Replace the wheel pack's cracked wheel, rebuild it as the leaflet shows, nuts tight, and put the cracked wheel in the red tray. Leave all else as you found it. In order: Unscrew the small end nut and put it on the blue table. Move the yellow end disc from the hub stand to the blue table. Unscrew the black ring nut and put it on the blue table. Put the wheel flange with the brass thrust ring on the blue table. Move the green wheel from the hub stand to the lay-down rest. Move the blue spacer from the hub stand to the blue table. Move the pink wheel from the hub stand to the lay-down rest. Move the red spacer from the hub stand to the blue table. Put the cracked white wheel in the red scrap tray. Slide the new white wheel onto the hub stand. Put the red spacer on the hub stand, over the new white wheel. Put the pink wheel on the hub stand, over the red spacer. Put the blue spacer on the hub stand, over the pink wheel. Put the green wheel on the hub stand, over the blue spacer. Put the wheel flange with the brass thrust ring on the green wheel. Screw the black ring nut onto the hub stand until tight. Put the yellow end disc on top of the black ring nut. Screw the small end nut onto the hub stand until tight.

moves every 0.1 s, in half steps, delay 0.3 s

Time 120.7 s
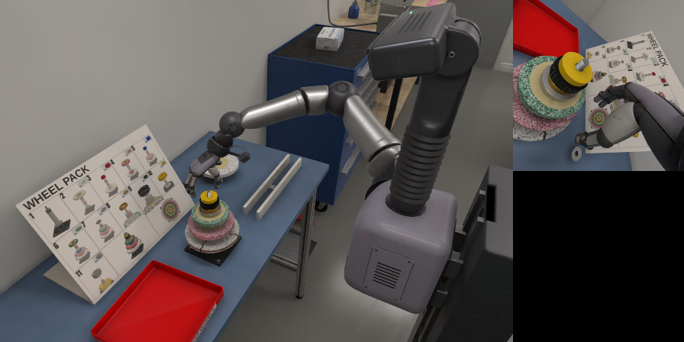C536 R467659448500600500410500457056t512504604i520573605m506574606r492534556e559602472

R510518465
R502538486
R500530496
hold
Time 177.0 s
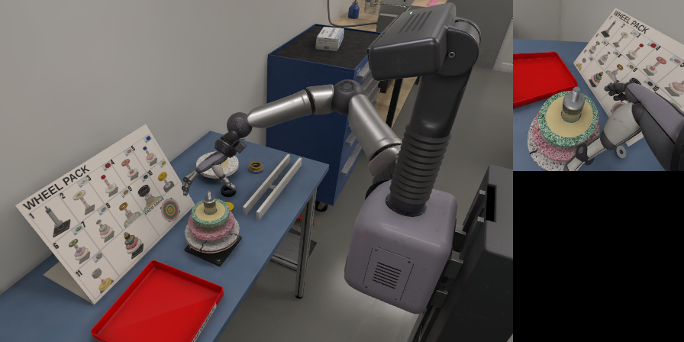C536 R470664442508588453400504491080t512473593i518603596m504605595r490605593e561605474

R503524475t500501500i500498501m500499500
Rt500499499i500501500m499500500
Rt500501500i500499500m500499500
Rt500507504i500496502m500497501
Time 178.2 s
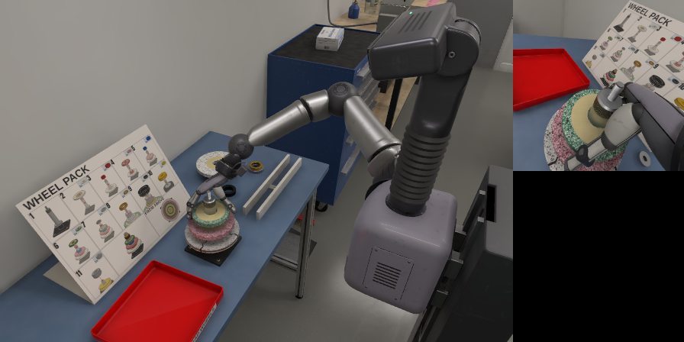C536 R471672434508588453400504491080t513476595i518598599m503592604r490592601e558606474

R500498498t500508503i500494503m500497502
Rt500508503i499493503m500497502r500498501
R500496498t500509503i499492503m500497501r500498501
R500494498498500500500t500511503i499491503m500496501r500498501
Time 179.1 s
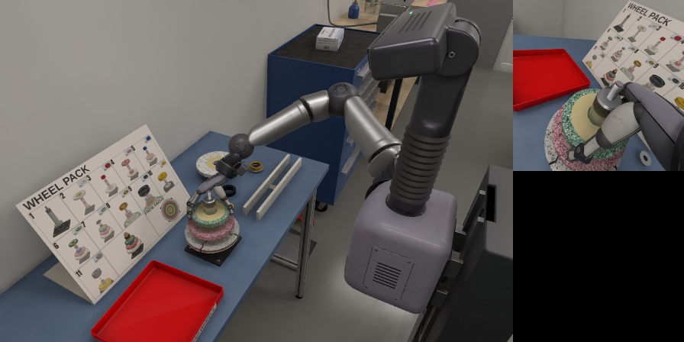C536 R471671434508587451400504491080t513485601i518595600m503593603r489592601e558608474

R500464498t499517503i500486504m501494501r501496501
R502466498t499518504
R502472498
R502482498
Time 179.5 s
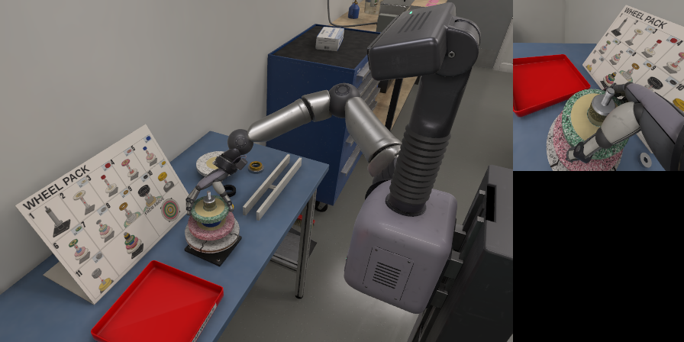C536 R471667434509585449401504491080t513485601i518595601m503593603r489590602e559606474

hold
R500496498
hold
Rt497518504m501493502
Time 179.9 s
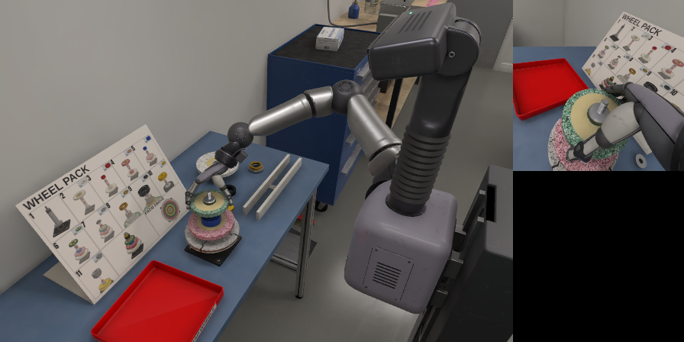C536 R471663434508585449401504491080t514486601i518595601m503593603r490590602e560605474

R500488498
R500462498
R500432498
R502410498
R509412507
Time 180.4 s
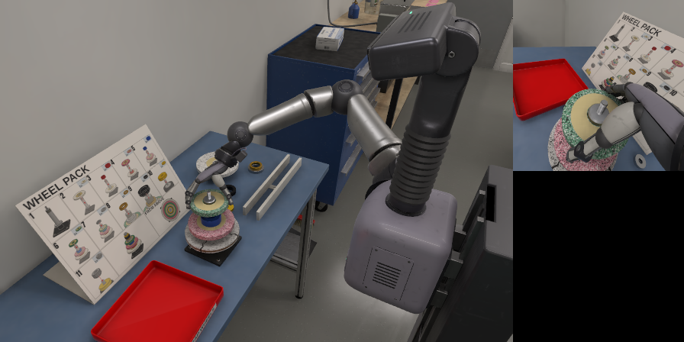C536 R471662434509585449401505491080t513485601i518594601m503593603r490590602e561604474

R526440533t499518503i498487504
R547478563
R565518591e572542532
R576546606
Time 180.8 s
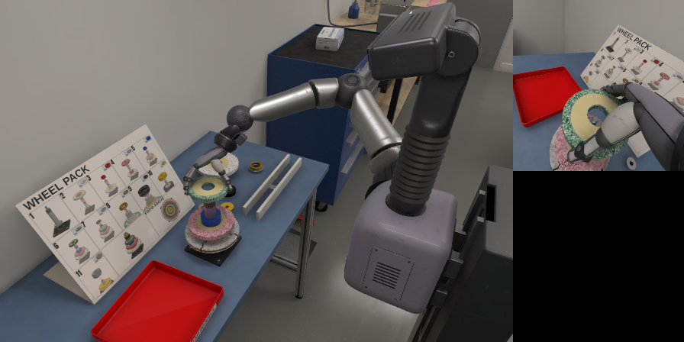C536 R471647435508585449400504491080t512485601i518594601m503593603r490590602e565599473

R581560612
R581562612t499515503i499486505m501492501r501495502
R581562612
R581562614
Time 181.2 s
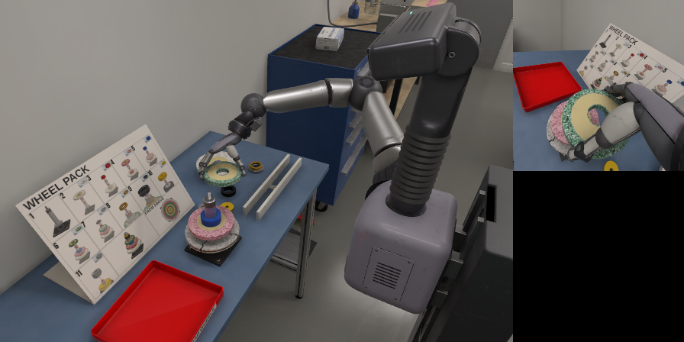C536 R483651452508585448400504491080t513486601i518595600m503593603r489590601e578607479

R581562614
R581562612
R579562612
R579562612
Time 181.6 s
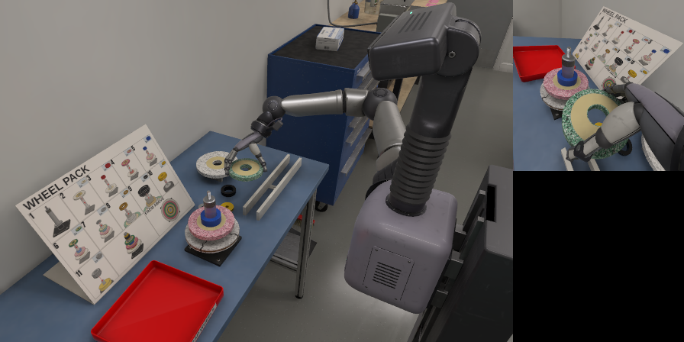C536 R498663473508585448400504491080t514486601i518596601m503593603r489590602e589616481

R579562612t497515503
R574566602
R555576576
R533578547
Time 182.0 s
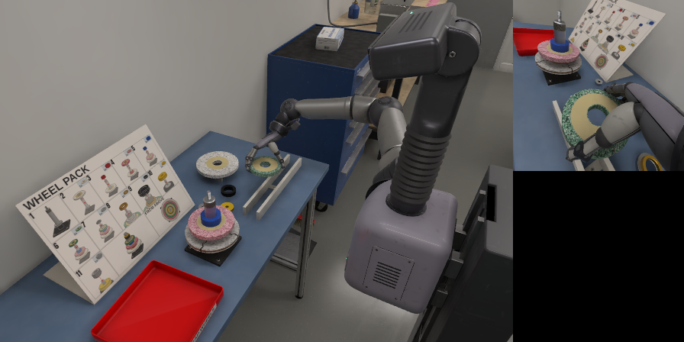C536 R512675494508585448400504491080t514486601i518596601m503593603r489590602e591621481

R514566521
R505544506
Rt496515503
R500506498
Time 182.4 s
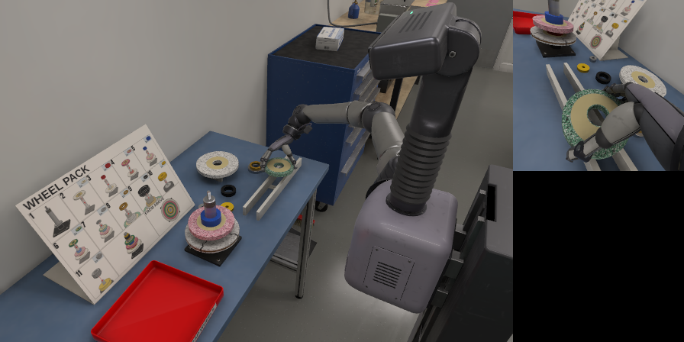C536 R522689508508585448401504491080t513486601i518595601m503593603r489590602e585626482

hold
hold
R500498498500500500500
hold
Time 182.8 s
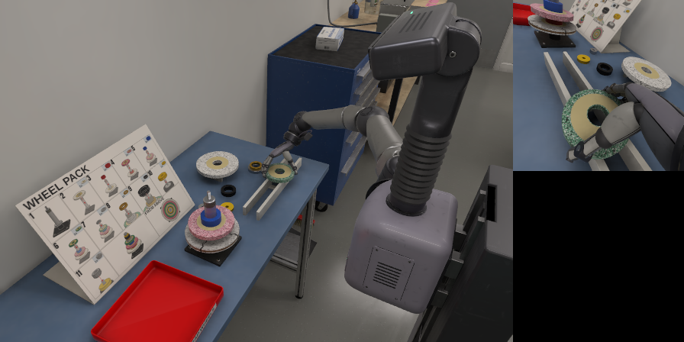C536 R522693508508585449400504491080t513485601i518595601m503592603r490590602e584627482

hold
Rt496514503r500494502
hold
hold
R500498498
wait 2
Rt498508502i499493503m501496501r501497501
R500500498t500501500i500499500m500499500r500499500
R502502498t500499499i500501499m500501499r500501499
Rt500497498i500502498m500503498r500502499
Rt499496498i500503498m500504498r500504498
Rt500494496i499506495m500507495r500507496
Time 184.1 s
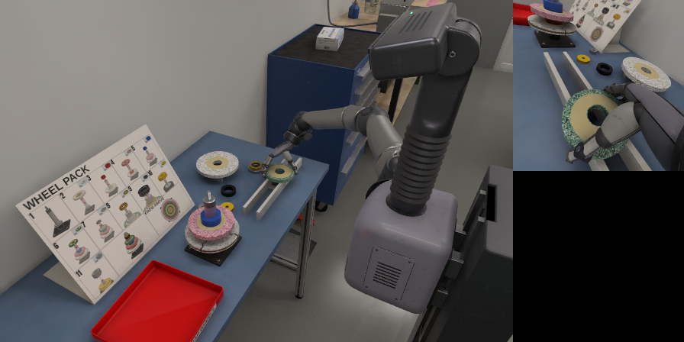C536 R522693508508586449400504491080t513484600i518596600m503593603r490591602e584627482

R500498498t500494496i499505496m500507496r500511493
Rt499497497i499502498r500508495
Rt500499499
Ri500499501
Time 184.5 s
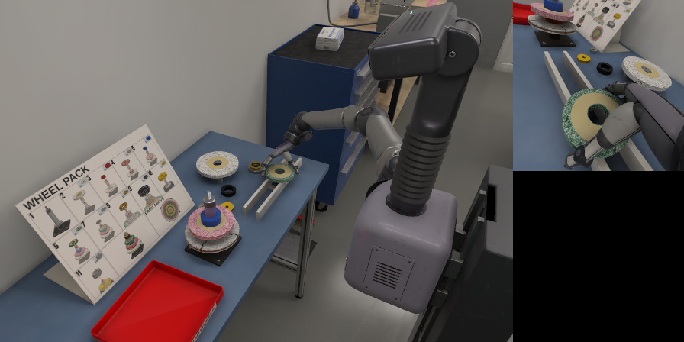C536 R522693508508585449400504491080t513478597i518601596m503600599r489598598e584627482

Ri500500501
hold
R500484498
R500456498
R500424498
R502394496
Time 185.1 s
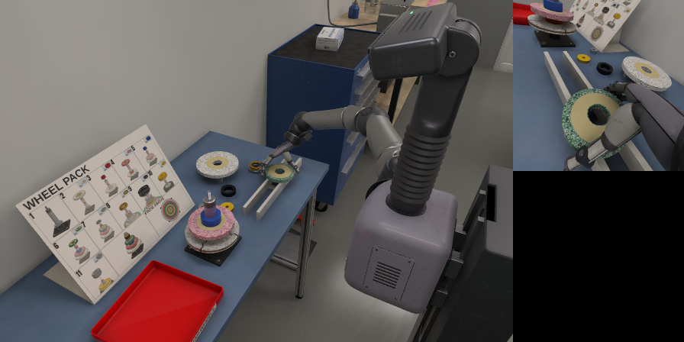C536 R522693508508585449400504491080t513477596i517602596m503602598r489602595e584627482

R502382496
R502386496
R500412498
R500450498
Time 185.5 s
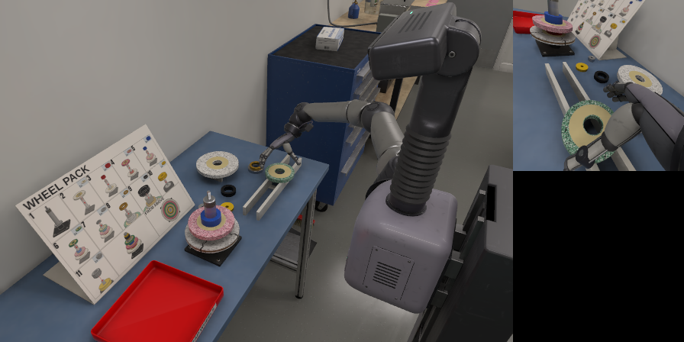C536 R522679508508586449400504491080t513477596i517602597m503602598r489602595e589621481

hold
hold
hold
B496500500
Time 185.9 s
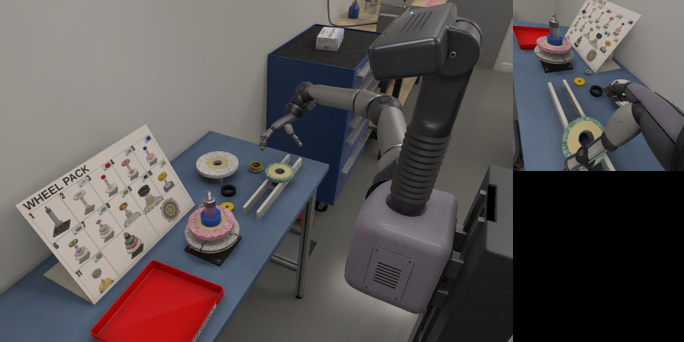C536 R522665508508586449400504491080t513477596i517602597m503602598r489602595e591618481

B485502500
B470503500
B458504500
B455505500
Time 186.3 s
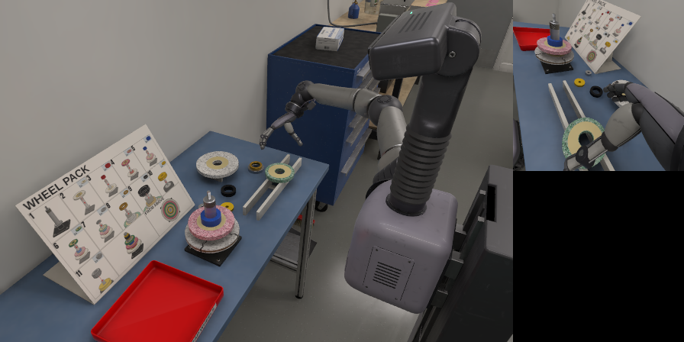C536 R523665508508585449400504491080t513477596i517602597m503602598r489602595e593618479

B461504500
R494502501500500498500 B475503500
R490504503
hold
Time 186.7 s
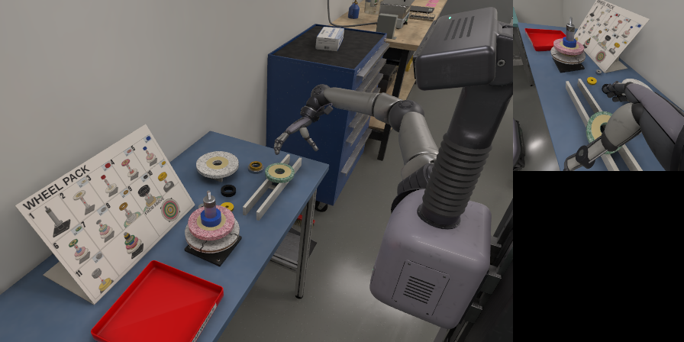C536 R539664497508586449400503491080t513477596i517602597m503602598r489602595e608618469

hold
hold
hold
hold
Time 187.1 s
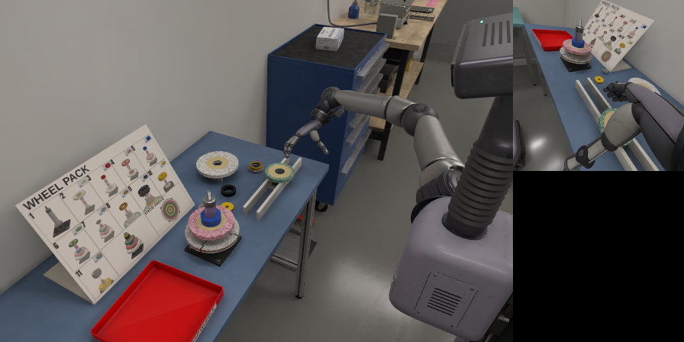C536 R541665496509585449401505491080t513477596i517602597m503602598r489602595e609618468

hold
hold
hold
hold
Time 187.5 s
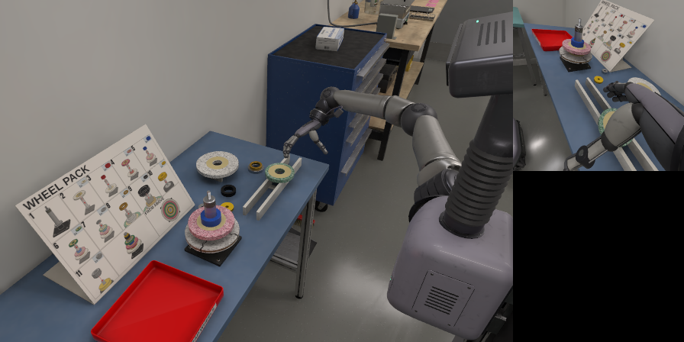C536 R541665495508585449401504491080t513477596i517602597m503602598r489602595e609618468

hold
R492496497500502502500
R477492493501504506500
R458486489501506512500
R438478483502508516500
R419470479500512522500
